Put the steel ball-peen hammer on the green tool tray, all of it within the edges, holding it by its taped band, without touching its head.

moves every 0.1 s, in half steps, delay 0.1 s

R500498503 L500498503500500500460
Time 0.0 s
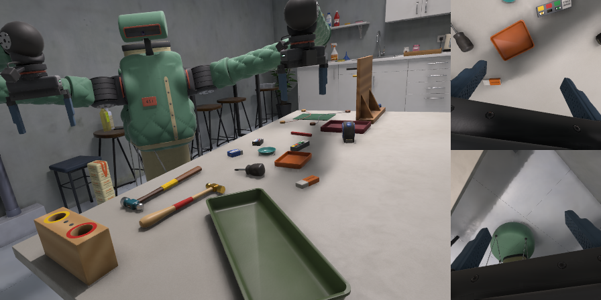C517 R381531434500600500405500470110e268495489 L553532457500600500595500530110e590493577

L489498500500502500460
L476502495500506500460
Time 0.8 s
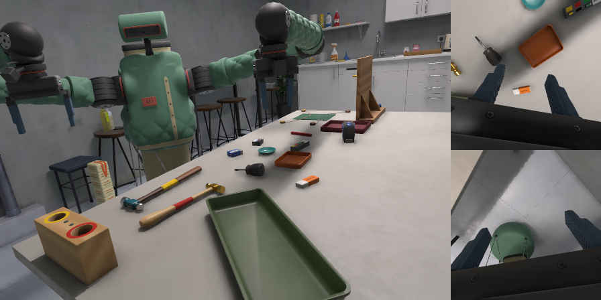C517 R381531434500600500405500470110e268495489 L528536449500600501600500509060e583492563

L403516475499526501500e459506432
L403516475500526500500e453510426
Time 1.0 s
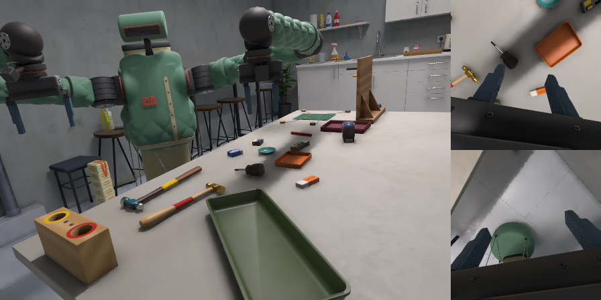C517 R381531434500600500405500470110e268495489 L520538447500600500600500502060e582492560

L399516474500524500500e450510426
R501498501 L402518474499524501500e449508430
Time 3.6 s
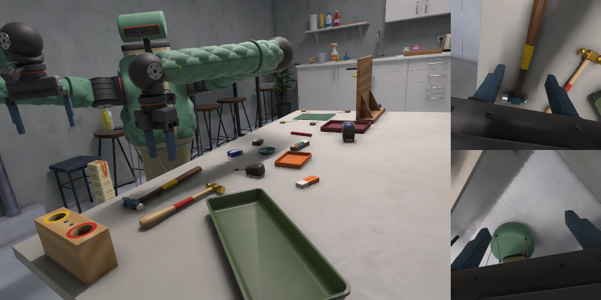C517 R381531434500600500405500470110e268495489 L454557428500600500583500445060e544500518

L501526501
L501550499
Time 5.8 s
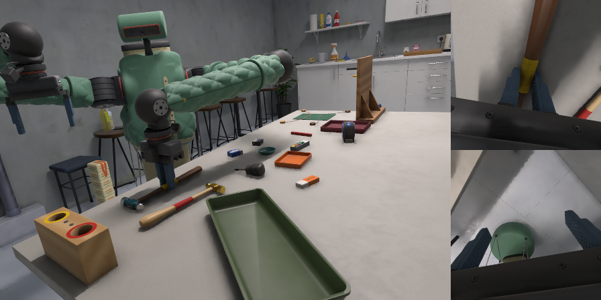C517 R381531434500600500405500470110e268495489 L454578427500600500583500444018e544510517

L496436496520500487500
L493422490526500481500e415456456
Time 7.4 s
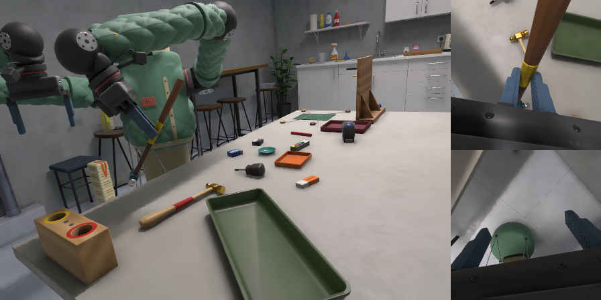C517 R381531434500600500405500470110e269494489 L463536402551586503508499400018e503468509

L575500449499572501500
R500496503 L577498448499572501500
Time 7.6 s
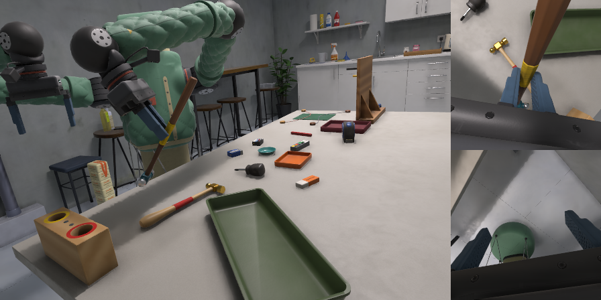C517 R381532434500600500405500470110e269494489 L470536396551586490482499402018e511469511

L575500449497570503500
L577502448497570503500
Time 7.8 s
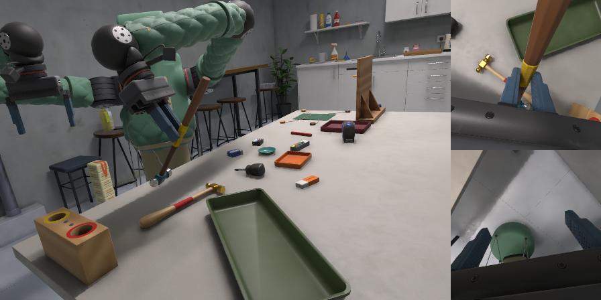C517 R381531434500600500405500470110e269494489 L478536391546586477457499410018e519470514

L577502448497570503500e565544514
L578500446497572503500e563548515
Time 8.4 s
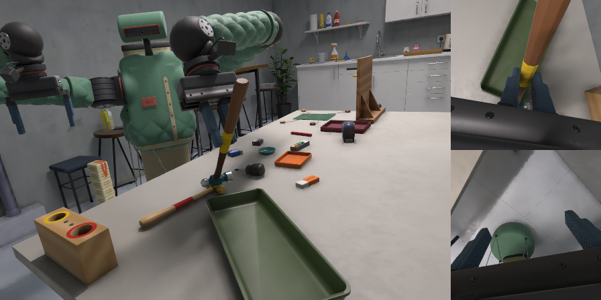C517 R381531434500600500405500470110e268495489 L502537374517586452407498464018e539482520

L517498489500518503500
L509496497
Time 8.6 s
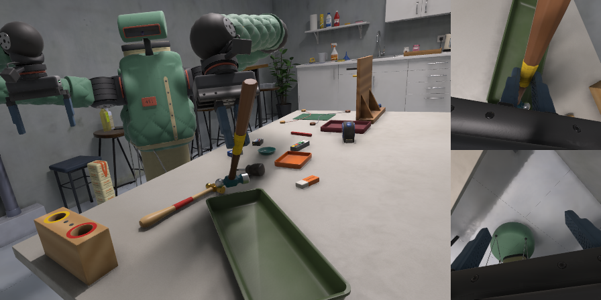C517 R381532434500600500405500470110e268495489 L505537371510586450404496474018e541484520

hold
hold
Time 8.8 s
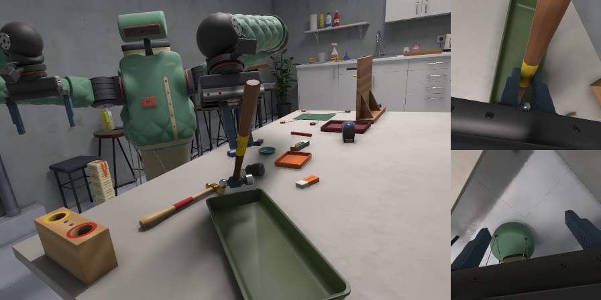C517 R381531434500600500405500470110e268495489 L505537371510586450403497475018e541484520

L503512500
L504530496
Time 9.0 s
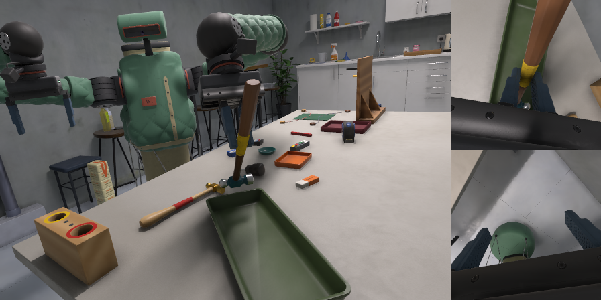C517 R381531434500600500405500470110e268495489 L506537371510586450403496475018e541485520

L508552488
L511564479
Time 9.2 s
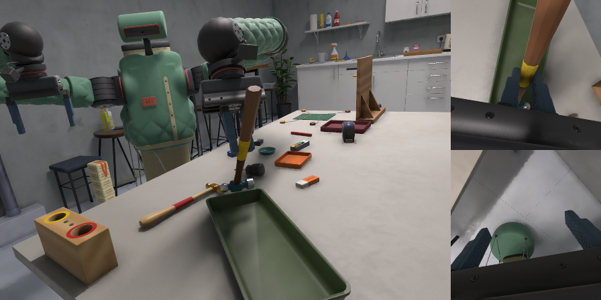C517 R381531434500600500405500470110e268495489 L506541370510586450403496475018e540487519

L511564471504500502500e453560456
L510554466511500503500
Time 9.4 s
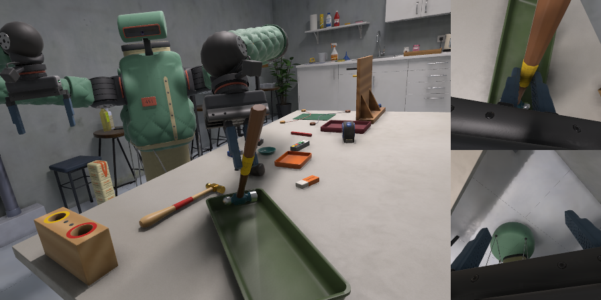C517 R381531434500600500405500470110e268495489 L507548368510586450403496475018e539491517

L509558459517500503500
L509576459518500505500
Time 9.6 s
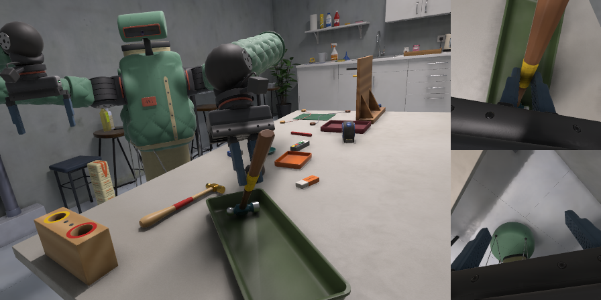C517 R381531434500600500405500470110e268495489 L508553364509588453403496475018e535495513

L505580473518500505500
L502574490518500505500
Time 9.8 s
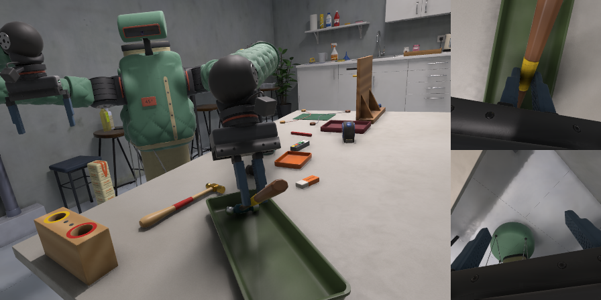C517 R381532434500600500405500470110e268495489 L509564358506592462403496475018e521507505

L500558503
L498536507503500500500
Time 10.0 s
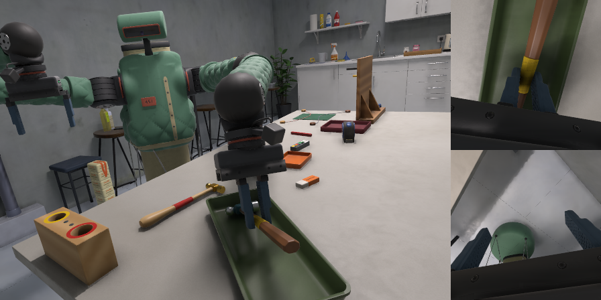C517 R381532434500600500405500470110e269494489 L509572356505595468403496475018e516512502

L501516507
R503496503
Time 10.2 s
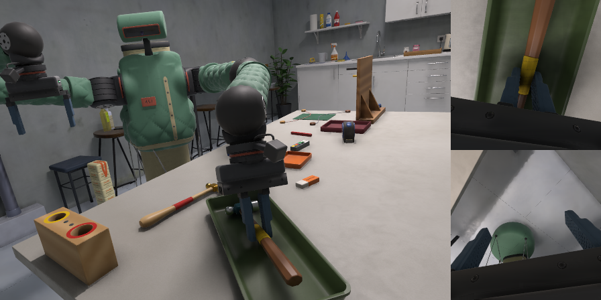C517 R381532434500600500405500470110e268494489 L509575357505595468403496474018e516513502

hold
R501498501
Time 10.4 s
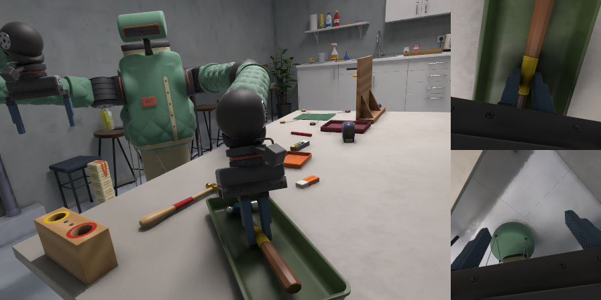C517 R381531434500600500405500470110e268495489 L509576357505595468403497475018e515514502

L500496506499500501526
L500496506
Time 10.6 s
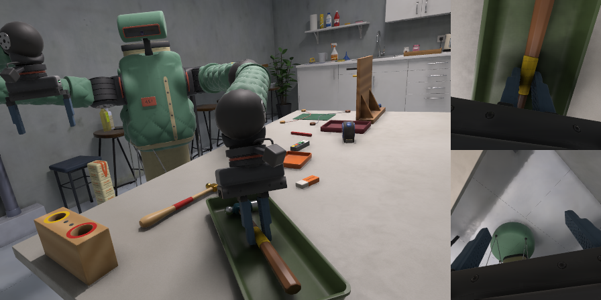C517 R381532434500600500405500470110e268495489 L509576357505595468403497475018e515514502

hold
hold
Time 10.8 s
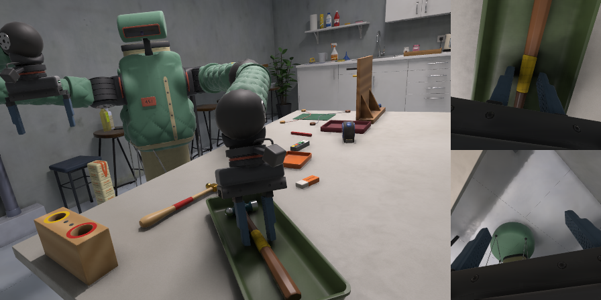C517 R381532434500600500405500470110e268495489 L509576357504595468403496475044e516514502

L500492506
L501480510e469504488
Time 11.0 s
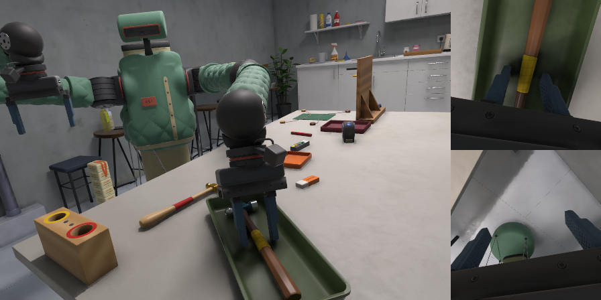C517 R381532434500600500405500470110e268495489 L509576357504595468403496475044e516514502

L499460517e485486495
L496430525
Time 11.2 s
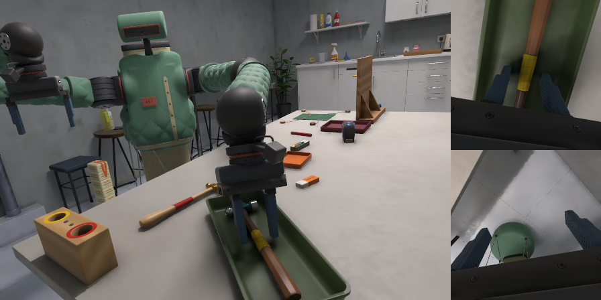C517 R381532434500600500405500470110e268495489 L509574357505595468403496475044e516513502

R501494504 L495410532
L499400537
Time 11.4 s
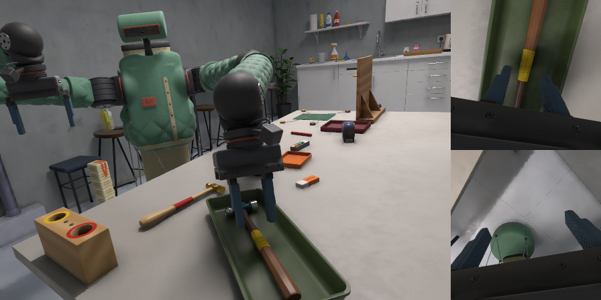C517 R381532434500600500405500470110e268495489 L508566360505595468403496475044e520508504

L497404535e507460510
L496424528
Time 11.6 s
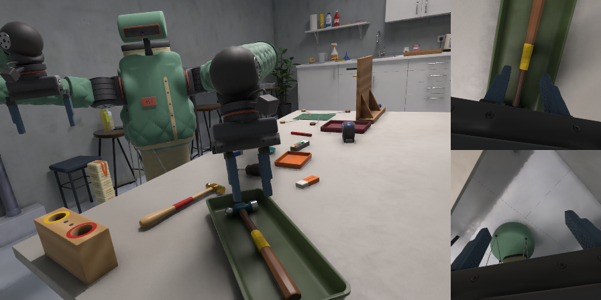C517 R381531435500600500405500470110e268495489 L508553364505594468403496475044e527498509

L498448518
L500476511
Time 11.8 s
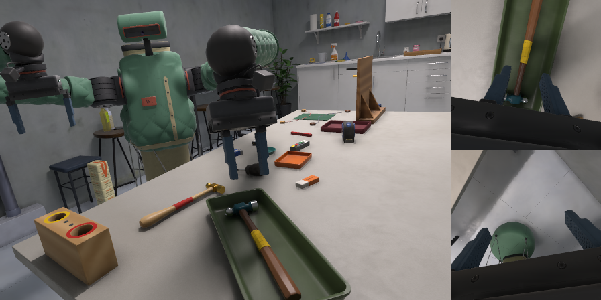C517 R381531435500600500405500470110e268495489 L507548366505594468403496475044e528495510

hold
L501496504
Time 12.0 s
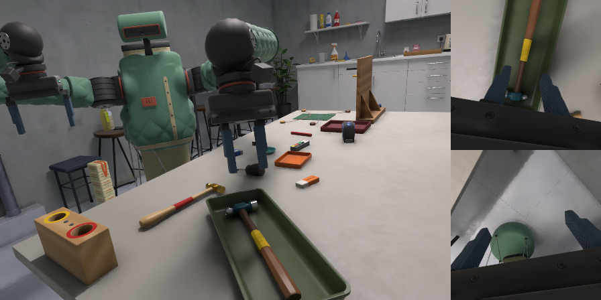C517 R381531434500600500405500470110e268495489 L507547367504595468403496475044e528494510

hold
hold
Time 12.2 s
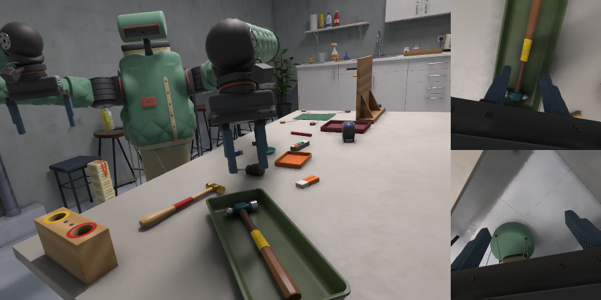C517 R381531434500600500405500470110e268495489 L507547367504595468403496475044e529494510

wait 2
L498496504
hold
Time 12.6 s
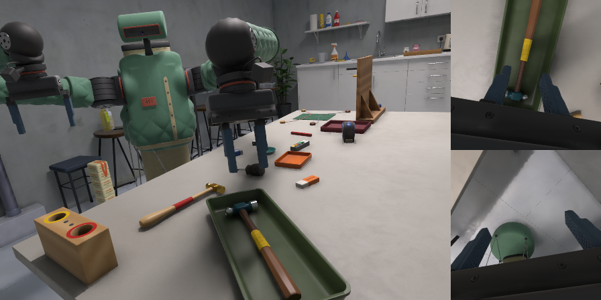C517 R381531434500600500405500470110e268495489 L507547367504595468403496475044e529494510

hold
hold
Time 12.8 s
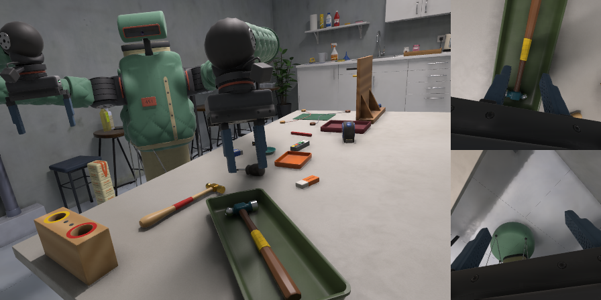C517 R381531434500600500405500470110e268495489 L507547367504595468403496475044e529494510

hold
hold
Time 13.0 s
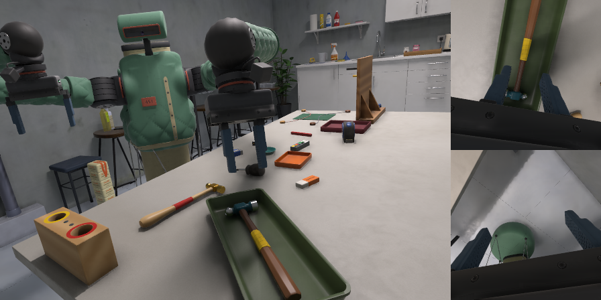C517 R381531434500600500405500470110e268495489 L507547367504595468403496475044e529494510

hold
hold
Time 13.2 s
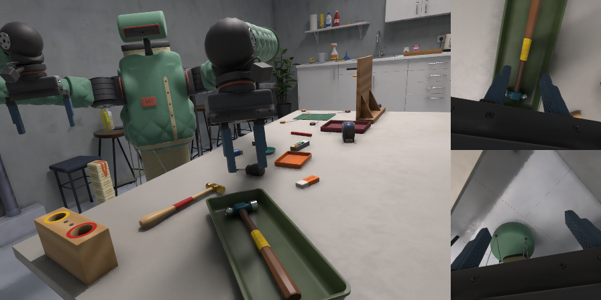C517 R381531434500600500405500470110e268495489 L507547367504595468403496475044e529494510

hold
hold
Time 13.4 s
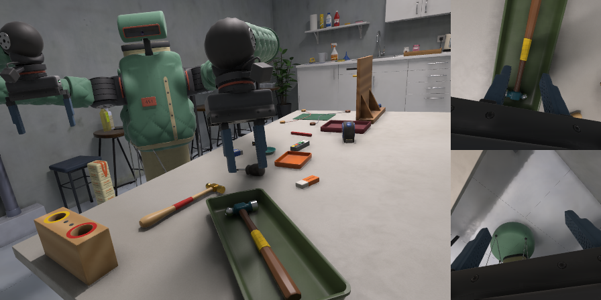C517 R381531434500600500405500470110e268495489 L507547367504595468403496475044e529494510

done
